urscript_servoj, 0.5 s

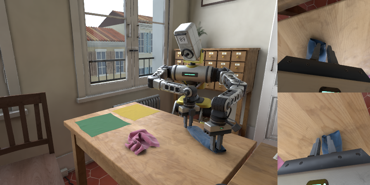R joints 84 -4 -91 71 84 -87 30, 439 89 768, 0 0 -100, -70 71 0, 22. L joints 83 22 -84 38 84 -87 -120, 614 263 769, 0 0 -100, 71 -71 0, 23. Torso joints 274. Base. Camera 1409 320 1210, -84 -49 -24, -50 86 -1
servoj([1.4594, -0.0651, -1.5938, 1.2331, 1.4733, -1.5219, 0.5206]) # right
rq_move(204) # right
servoj([1.4532, 0.3926, -1.4733, 0.6565, 1.4638, -1.5168, -2.0955]) # left
rq_move(203) # left
set_torso([0.274])
set_base([0.000, 0.000, 0.0000])

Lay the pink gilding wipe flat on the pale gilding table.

servoj([1.5621, -0.0342, -1.5334, 1.3003, 1.5551, -1.6066, 0.5534]) # right
rq_move(195) # right
servoj([1.5523, 0.3679, -1.4523, 0.5866, 1.4694, -1.6169, -2.1429]) # left
rq_move(196) # left
set_torso([0.275])
set_base([0.000, 0.000, -0.0003])
